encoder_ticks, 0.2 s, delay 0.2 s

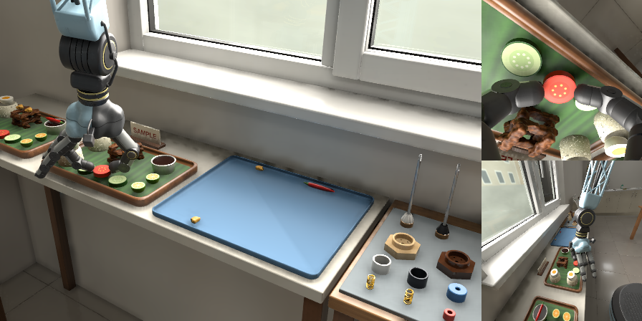R joints 18 48 17 119 -22 10 -106, 640 1 830, 10 14 -99, -50 86 7, 30, tips 0 -31 158, 30 118 162, 0 23 160, -30 119 161. Torso joints 585. Camera -68 -688 1336, 80 39 -45, 45 -89 2
2250,2595,2237,3396,1801,2165,847,30,0,-31,158,30,118,162,0,23,160,-30,119,161,585

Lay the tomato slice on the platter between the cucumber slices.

2247,2602,2232,3395,1798,2159,848,33,0,-32,158,30,118,163,0,24,160,-30,119,162,585
